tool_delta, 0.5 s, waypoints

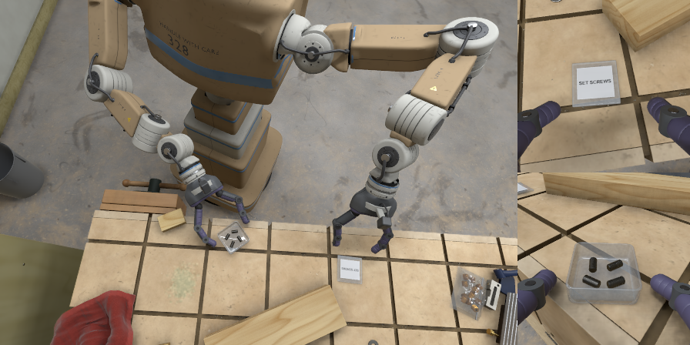R -29 716 117, 55 36 -76, -81 0 -58, 80, tips 0 -48 146, 0 48 146. L 268 663 78, -10 77 -63, -99 0 16, 74, tips 0 45 146, 0 -45 147. Camera 733, 6 93 35, 100 -6 0

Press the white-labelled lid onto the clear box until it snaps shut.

R500501504500500500501t500500501i500500500 L499488499503500497501t500500500i500500500
